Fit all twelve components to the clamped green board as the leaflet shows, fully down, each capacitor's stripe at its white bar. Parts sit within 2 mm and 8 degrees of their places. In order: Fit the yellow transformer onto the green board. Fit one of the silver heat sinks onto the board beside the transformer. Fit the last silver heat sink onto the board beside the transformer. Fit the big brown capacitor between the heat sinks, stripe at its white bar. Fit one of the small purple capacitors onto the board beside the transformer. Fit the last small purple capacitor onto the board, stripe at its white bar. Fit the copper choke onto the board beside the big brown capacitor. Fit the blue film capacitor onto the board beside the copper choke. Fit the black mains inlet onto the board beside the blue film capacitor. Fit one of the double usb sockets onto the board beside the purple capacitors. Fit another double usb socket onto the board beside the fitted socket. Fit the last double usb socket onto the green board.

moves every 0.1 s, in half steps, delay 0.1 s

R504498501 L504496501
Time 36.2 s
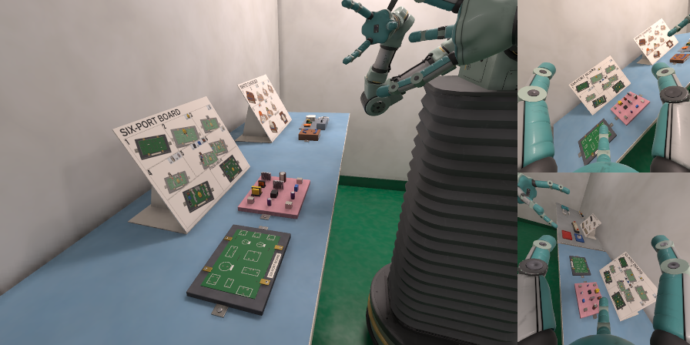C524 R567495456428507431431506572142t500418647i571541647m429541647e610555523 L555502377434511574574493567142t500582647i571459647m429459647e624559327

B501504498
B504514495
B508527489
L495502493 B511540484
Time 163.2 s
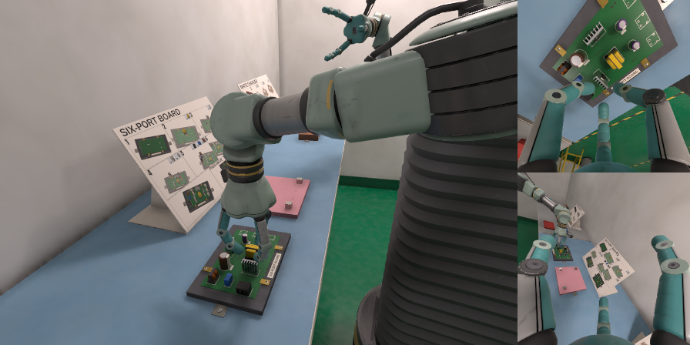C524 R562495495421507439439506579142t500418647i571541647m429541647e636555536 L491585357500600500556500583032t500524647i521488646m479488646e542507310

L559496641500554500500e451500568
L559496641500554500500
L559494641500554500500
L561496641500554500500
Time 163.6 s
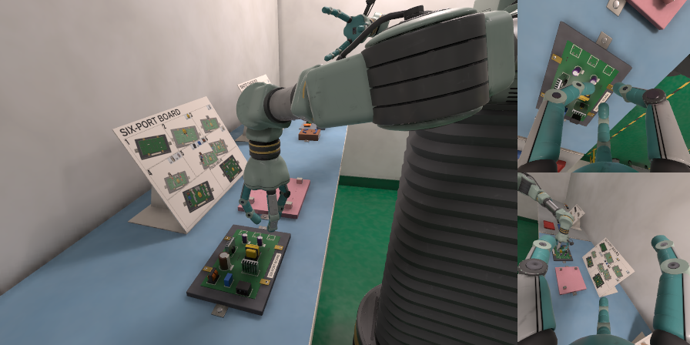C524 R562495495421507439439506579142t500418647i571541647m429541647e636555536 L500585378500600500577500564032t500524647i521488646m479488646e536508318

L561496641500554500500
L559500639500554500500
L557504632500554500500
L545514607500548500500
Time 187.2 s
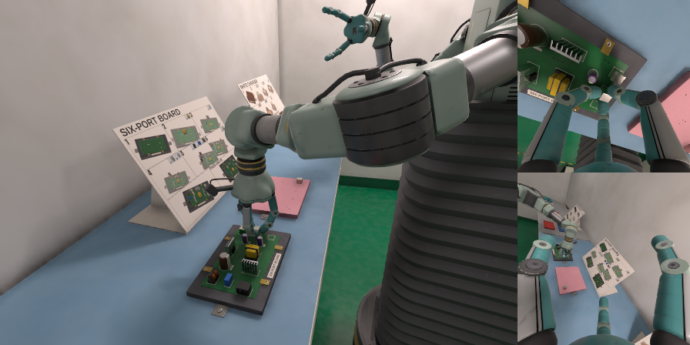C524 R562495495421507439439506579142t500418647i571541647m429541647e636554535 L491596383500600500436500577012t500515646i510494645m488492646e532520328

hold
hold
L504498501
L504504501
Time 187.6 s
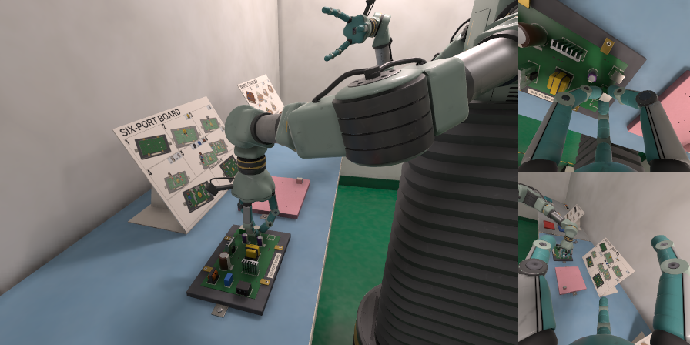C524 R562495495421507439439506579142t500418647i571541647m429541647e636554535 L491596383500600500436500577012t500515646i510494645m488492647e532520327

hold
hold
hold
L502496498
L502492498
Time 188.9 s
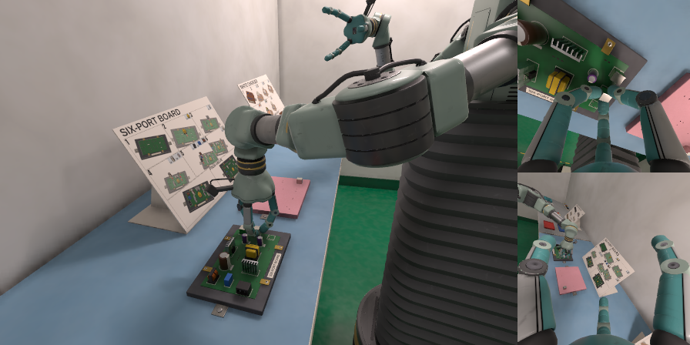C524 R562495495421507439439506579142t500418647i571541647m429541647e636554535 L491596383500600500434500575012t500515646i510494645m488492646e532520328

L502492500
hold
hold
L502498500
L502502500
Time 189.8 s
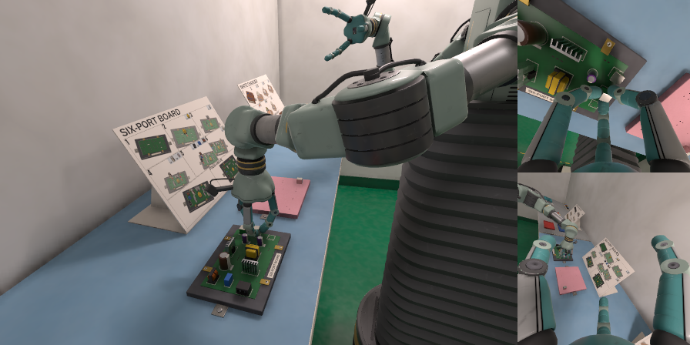C524 R562495495421507439439506579142t500418647i571541647m429541647e636554535 L491596383500600500434500575012t500515646i510494645m488492646e532520328

hold
L502496498
L502492498
L502492498500504500500
L503492496500506500500
L505498497
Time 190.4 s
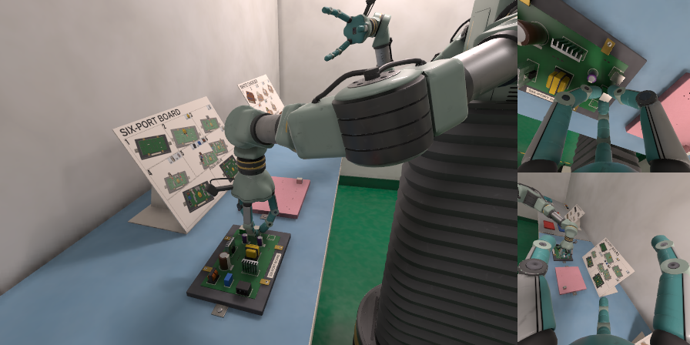C524 R562495495421507439439506579142t500418647i571541647m429541647e636555535 L491596383500600500434500575012t500515646i511494646m488492646e532520328

L504504499
hold
hold
hold
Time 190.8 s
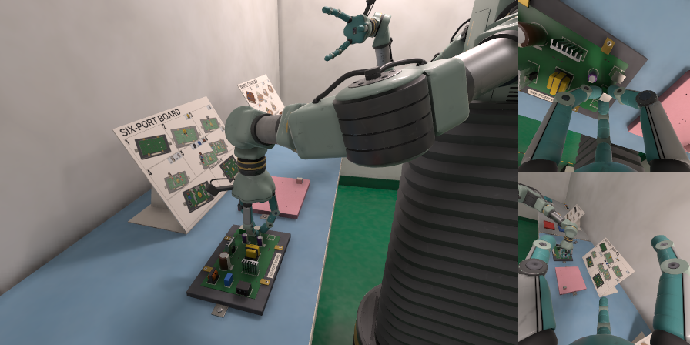C524 R562495495421507439439506579142t500418647i571541647m429541647e636554535 L491596383500600500436500577012t500515646i511494646m488492646e532520327

L502496498
L502492498
L502492500
L502492502500498500500
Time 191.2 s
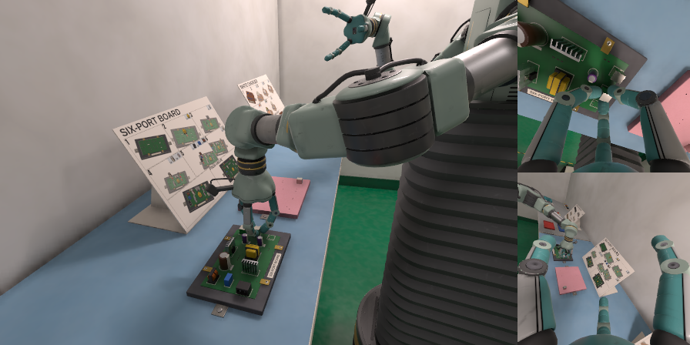C524 R562495495421507439439506579142t500418647i571541647m429541647e636554535 L492596383500600500436500577012t500515646i511494646m488492646e532520327

L502498502
L504502503
L502504500
hold
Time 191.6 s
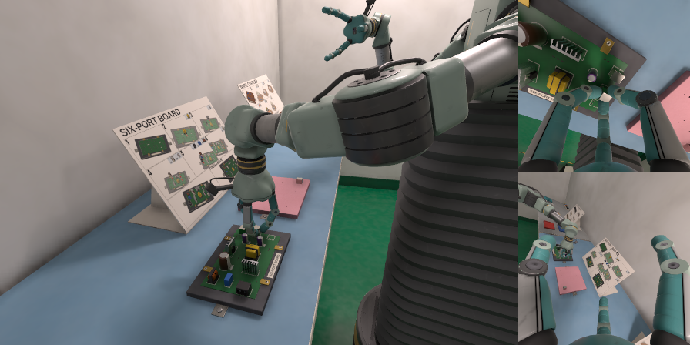C524 R562495495421507439439506579142t500418647i571541647m429541647e636554535 L491596383500600500436500576012t500515646i511494646m488492646e532520328

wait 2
L502496500
L502492498
hold
L500492498500502500500
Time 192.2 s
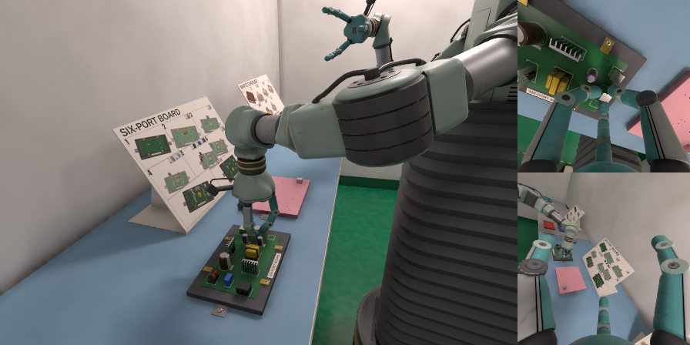C524 R562495495421507439439506579142t500418647i571541647m429541647e636554535 L491596383500600500436500576012t500515646i511494646m488492646e532520328

L500498500
L500504500
Lt499494498i497502498m505507497
hold
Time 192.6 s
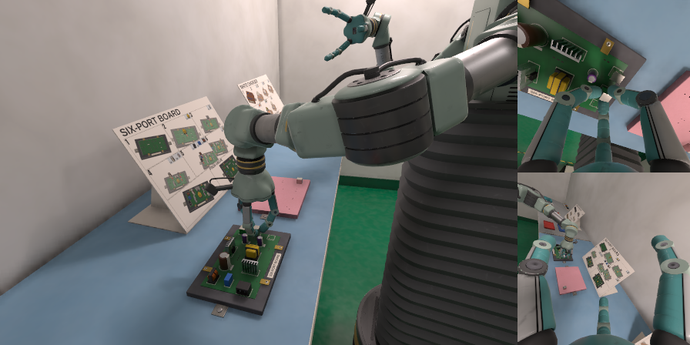C524 R562495495421507439439506579142t500418647i571541647m429541647e636554535 L491596383500600500436500577012t500515646i511494646m488492646e532520328

hold
L502496498
L502492498
L504492499
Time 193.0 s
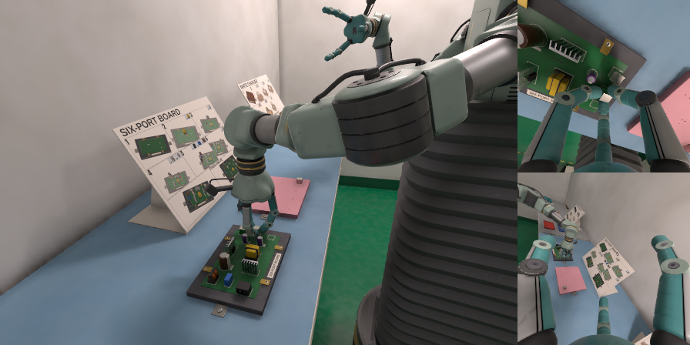C524 R562495495421507439439506579142t500418647i571541647m429541647e636554535 L491596383500600500436500577012t500515647i510494645m487493647e532520328

L504492499500502500500
L504498499
L504504499
hold
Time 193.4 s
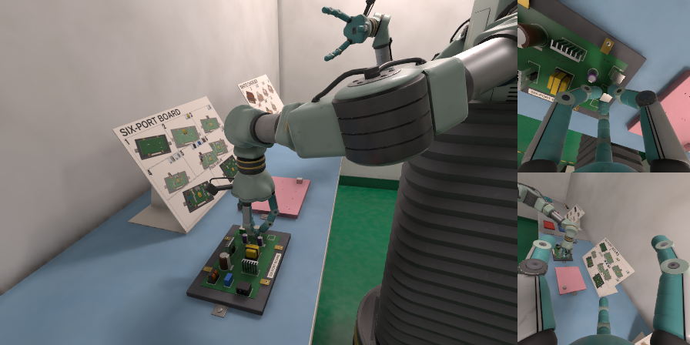C524 R562495495421507439439506579142t500418647i571541647m429541647e636554535 L491596383500600500437500577012t500516647i510494645m487493647e532520328

hold
hold
L502496500
L502492500
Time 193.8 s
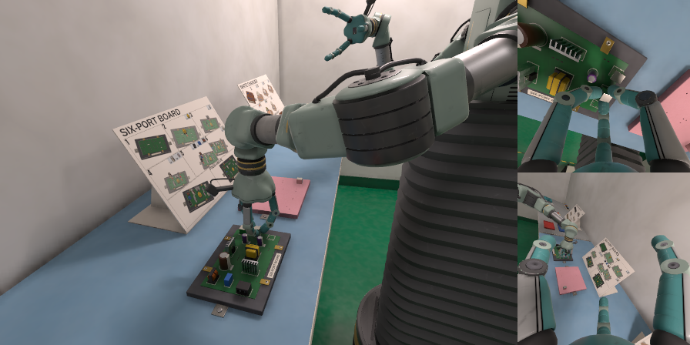C524 R562495495421507439439506579142t500418647i571541647m429541647e636554535 L492596383500600500437500578012t500516647i510494645m487493647e532520328

L502492502500496500500
L502492502500492500500
L502498502
L502504502
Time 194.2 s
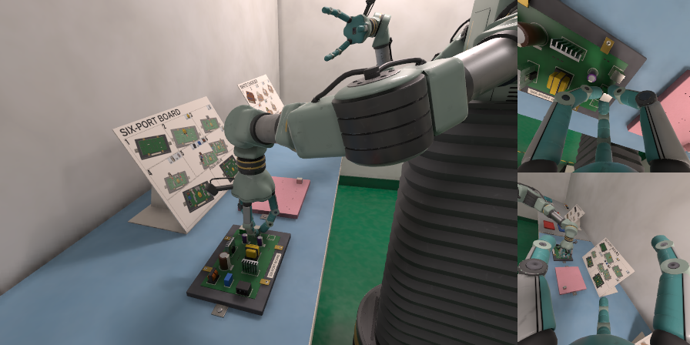C524 R562495495421507439439506579142t500418647i571541647m429541647e636554535 L491596383500600500436500577012t500516647i510494645m487493647e532520328

hold
hold
hold
hold
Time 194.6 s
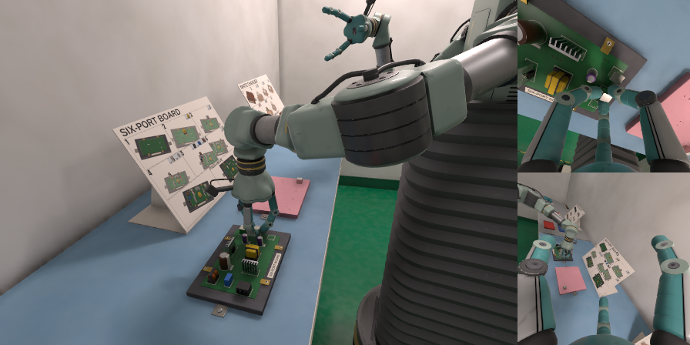C524 R562495495421507439439506579142t500418647i571541647m429541647e636554535 L491596383500600500434500575012t500516647i510494645m487493647e532520328

hold
Lt499494497i499501499m506507496
hold
L502498500
Li499501500m505506497
Lt500496498i500501500m504505497
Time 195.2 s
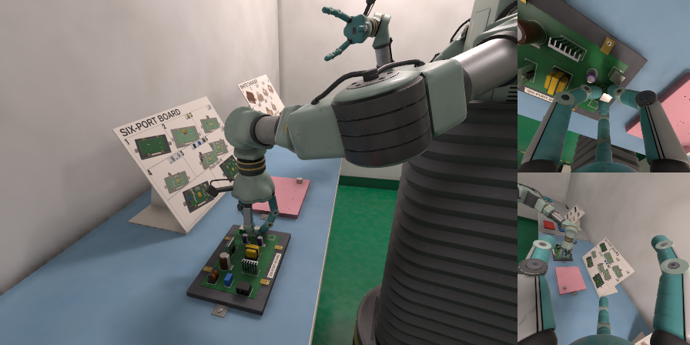C524 R562495495421507439439506579142t500418647i571541647m429541647e636554535 L491597383500600500434500575012t500515647i510494645m487493647e532520328

hold
Lt500495498
Li499500500m505506497
hold
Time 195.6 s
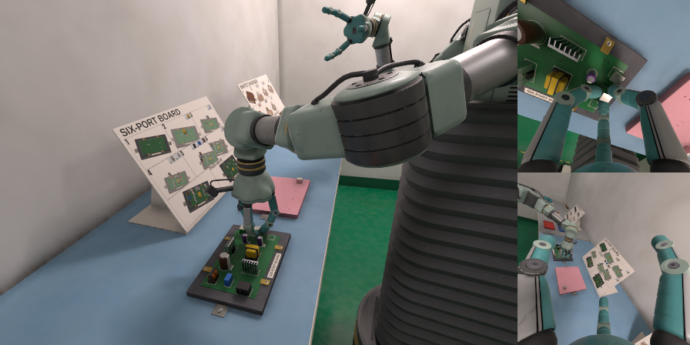C524 R562495495421507439439506579142t500418647i571541647m429541647e636554535 L491597383500600500434500575013t500516647i511494645m487492646e532521328

hold
L502498500m504505498
L502500500
L502502500
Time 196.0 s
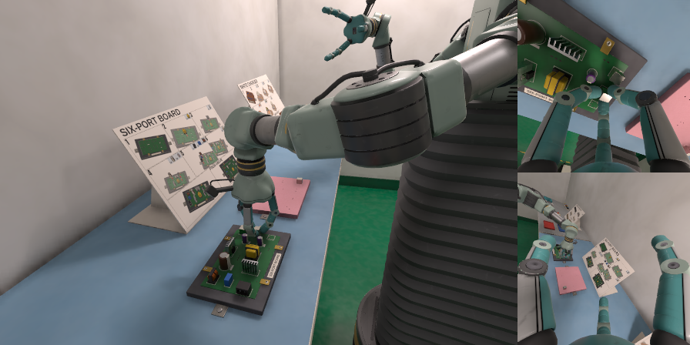C524 R562495495421507439439506579142t500418647i571541647m429541647e636554535 L491597383500600500434500575013t500515647i511494646m487492647e532521328

L502504500m505506497
hold
hold
Lt500495498i498501499
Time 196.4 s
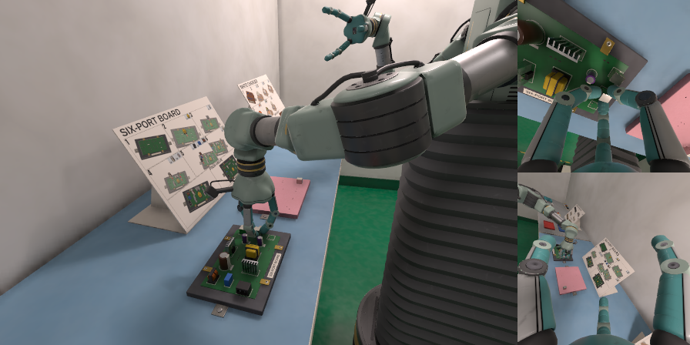C524 R562495495421507439439506579142t500418647i571541647m429541647e636554535 L491597384500600500434500575013t500515646i511493646m487492647e532521328

Li497502498m506507496
Lt500494497
hold
Lt500496498i498501499m504506497
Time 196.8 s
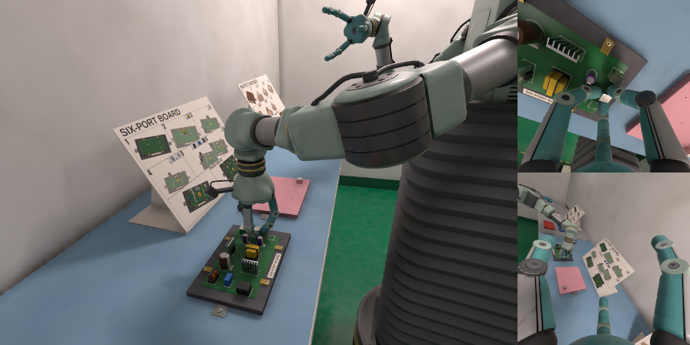C524 R562495495421507439439506579142t500418647i571541647m429541647e636555535 L491597384500600500434500575012t500515646i510494645m487492646e532521328

L502498500t500499500i499500500m502502500
L502496500t500501500i501500500m499500500
L502492500t500502500i502499500m498499500
L502490498t500504500i503498500m497499500
Li503498500
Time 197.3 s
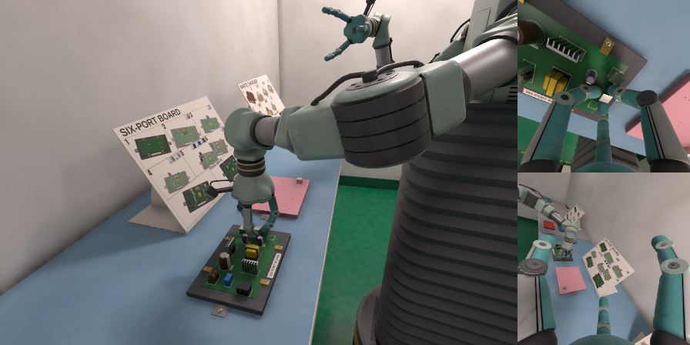C524 R562495495421507439439506579142t500418647i571541647m429541647e636555535 L491597384500600500434500575015t500516646i511493645m486490647e532521328

Li503498500m498499500
Lt500501500i503499501
L502496500t500501500i503499501m499500500
Lm499500500
Li502499501
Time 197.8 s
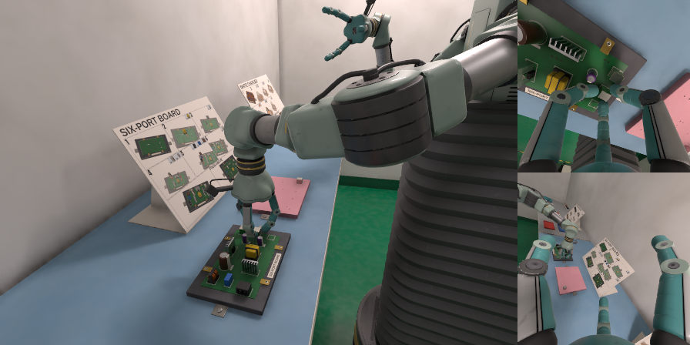C524 R562495495421507439439506579142t500418647i571541647m429541647e636554535 L491596383500600500434500575022t500519646i515491646m484490647e532520328

hold
hold
L502486500
L502472500
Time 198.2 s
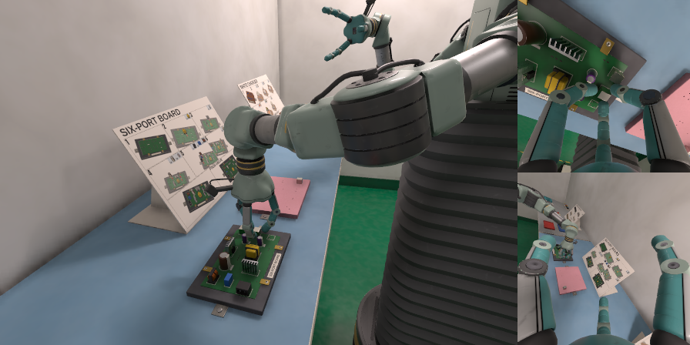C524 R562495495421507439439506579142t500418647i571541647m429541647e636554535 L491596384500600500434500575024t500520646i517490647m483490647e532520328

L502454498
L504442499500502502500
L505442503500516502500
L510450512500532500500
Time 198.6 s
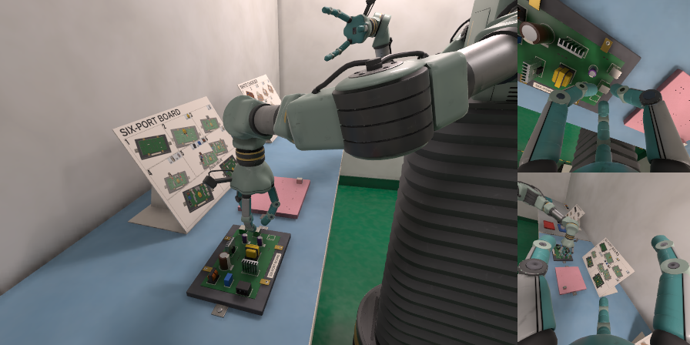C524 R562495495421507439439506579142t500418647i571541647m429541647e636554535 L491590384500600500435500576024t500520646i517490647m483490647e532518327

L515464526500544500500
L523474539500550500500
L533486556500554500500
L540492572500554500500
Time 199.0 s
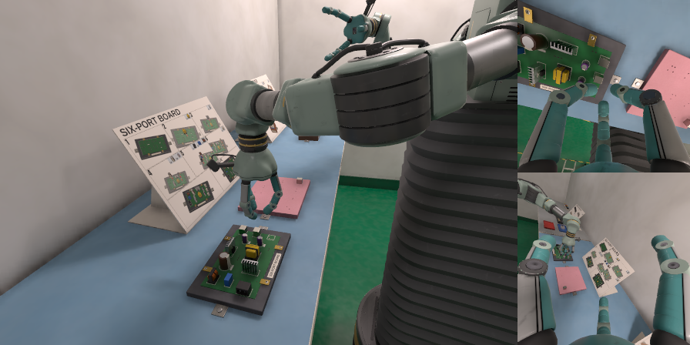C524 R562495495421507439439506579142t500418647i571541647m429541647e636554535 L493585387500600500452500588024t500520646i517490647m483490647e531514328

L550496586500554500500
L554496595500554500500
L557498600500554500500
L559498602500554500500
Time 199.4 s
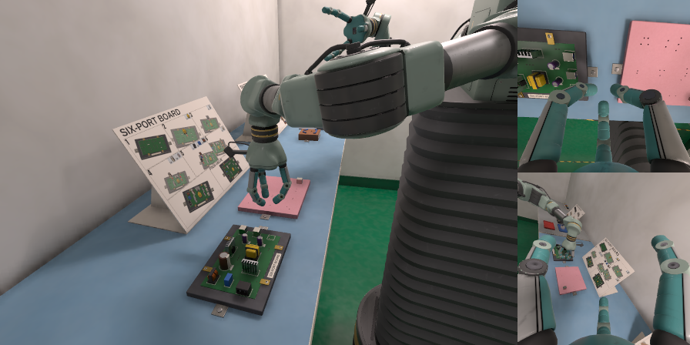C524 R562495495421507439439506579142t500418647i571541647m429541647e636554535 L500584400500600500479500598024t500520646i517490647m483490647e528514334

L558498604500554500500
L558498604500554500500
L558498604500554500500
L559498602500554500500
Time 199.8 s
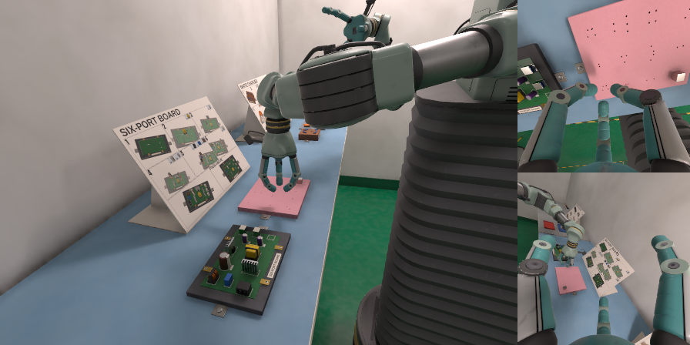C524 R562495495421507439439506579142t500418647i571541647m429541647e636554535 L509585416500600500508500600024t500520646i517490647m483490647e524514346

L559498602500554500500
L559498602500554500500
L556498597500554500500
L553498590500554500500
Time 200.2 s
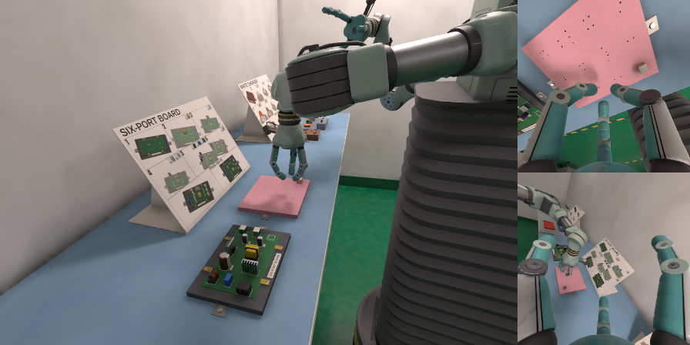C524 R562495495421507439439506579142t500418647i571541647m429541647e636554535 L517585432500600500536501593024t500520646i517490647m483490647e522514361

L545502579502554500500
L538506563502554500500
L528514544502554500500
L518520530500552500500
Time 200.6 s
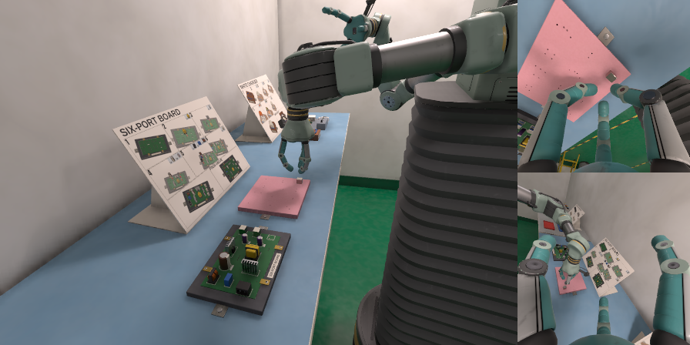C524 R562495495421507439439506579142t500418647i571541647m429541647e636554535 L524586444500600500561500579024t500520646i517490647m483490647e521514374

L511518517500538500500
hold
hold
hold
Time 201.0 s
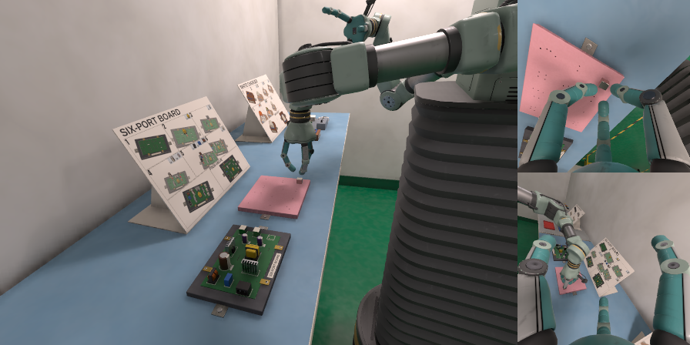C524 R562495495421507439439506579142t500418647i571541647m429541647e636554535 L526588447500600500575500566024t500520646i517490647m483490647e522514378

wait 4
L501498496
hold
hold
L501518496
L501538496
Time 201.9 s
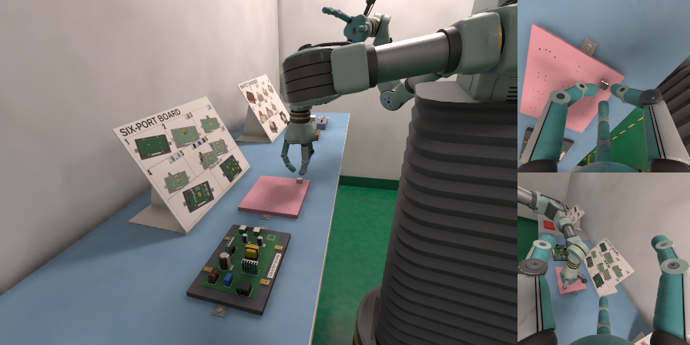C524 R562495495421507439439506579142t500418647i571541647m429541647e636554535 L526588447500600500576500566024t500520646i517490647m483490647e522514378

L501550496
L501546496
L500530498
hold
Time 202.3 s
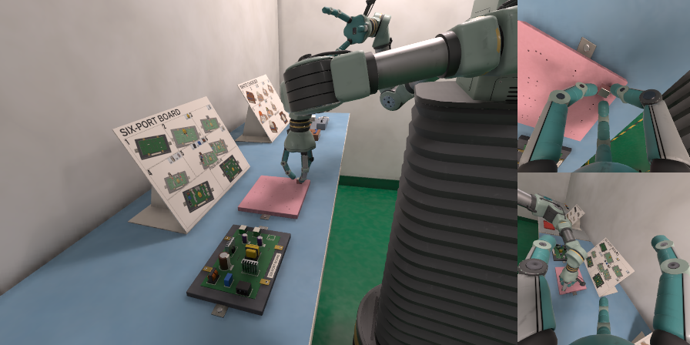C524 R562495495421507439439506579142t500418647i571541647m429541647e636554535 L526595447500600500576500566024t500520646i517490647m483490647e523518379

hold
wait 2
Lt500496500i496502500m504503500
Lt500495500m505503500
Lt500495500i495503500
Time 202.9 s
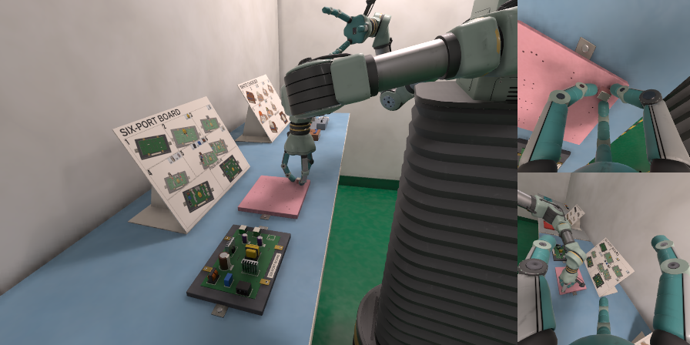C524 R562495495421507439439506579142t500418647i571541647m429541647e636554535 L526597447500600500575500566023t500519647i517490647m483490647e523519379

Lt500495500i495503500m505503500
Lt500501500i495503500m500501499
Lt500497498i496502497m505504497
Lt500494496i493504495m509506494
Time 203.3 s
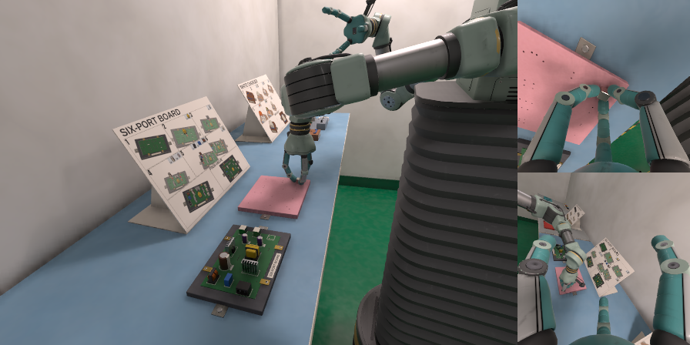C524 R562495495421507439439506579142t500418647i571541647m429541647e636554535 L526597447500600500576500566015t500516647i513493648m486492648e523519379

Lt500494497i496502496m507505496
Li497502498
hold
Lt500495498
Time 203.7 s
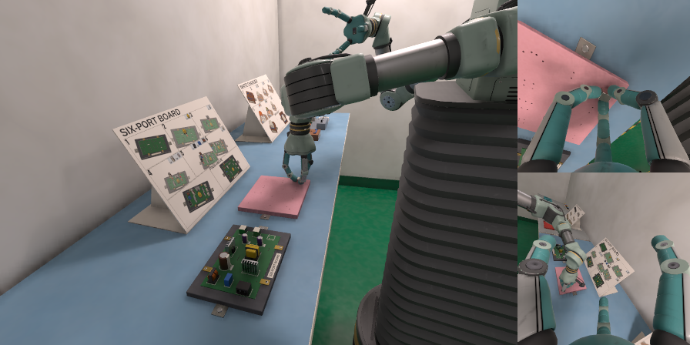C524 R562495495421507439439506579142t500418647i571541647m429541647e636554535 L526597447500600500576500566013t500515646i511494645m488492646e523519379

hold
Lm506506497
Lt500494498
hold
Li496502498
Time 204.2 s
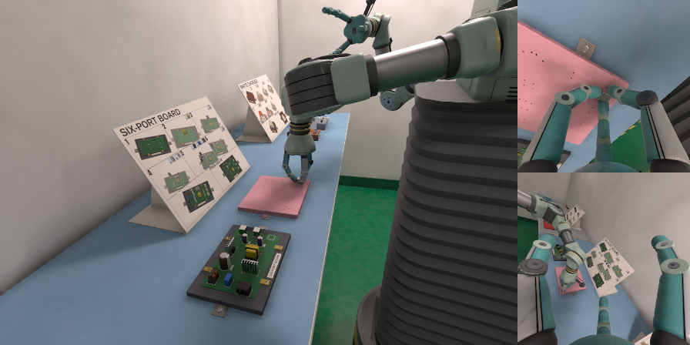C524 R562495495421507439439506579142t500418647i571541647m429541647e636554535 L526597447500600500576500566013t500515646i511494646m488492647e523519379

L501488496
L501476496
L500456498
L501442496500498500500e495474497
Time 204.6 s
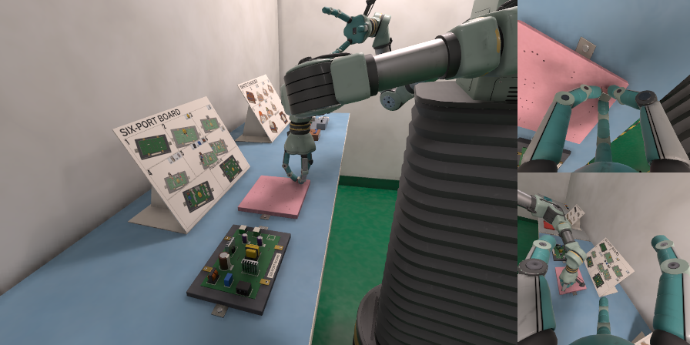C524 R562495495421507439439506579142t500418647i571541647m429541647e636554535 L526596447500600500576500566013t500515647i511493646m487492647e523519379

L500440492500486500500
L497450485500470500500m506507496
L492462472500456500500
L486474458500448500500
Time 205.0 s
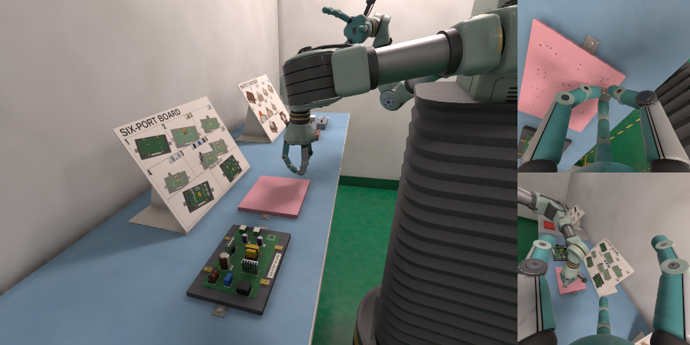C524 R562495495421507439439506579142t500418647i571541647m429541647e636555536 L525588446500600500572500570013t500515647i511493646m487492647e522515377

L478484440500446500500
L473492423500446500500i497502499
L468496408500446498500
L464498399500446500500
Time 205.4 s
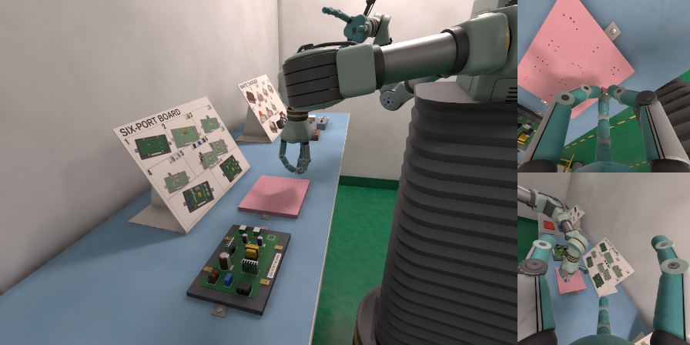C524 R562495495421507439439506579142t500418647i571541647m429541647e636554536 L522585439500600500550500586013t500515647i511493646m487492647e521514369

L461498392500446500500
L461498392500446500500
L461498390500446500500
L461498390500446500500
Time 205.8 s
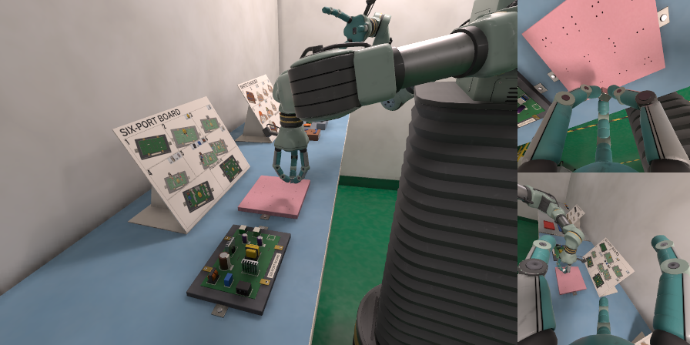C524 R562495495421507439439506579142t500418647i571541647m429541647e636555536 L516585423500600500524500597013t500515647i511494646m487492647e523515354

L459498390500446500500
L459498390500446500500
L459498390500446500500
L461498392498446500500t500494497i498502499m506507496
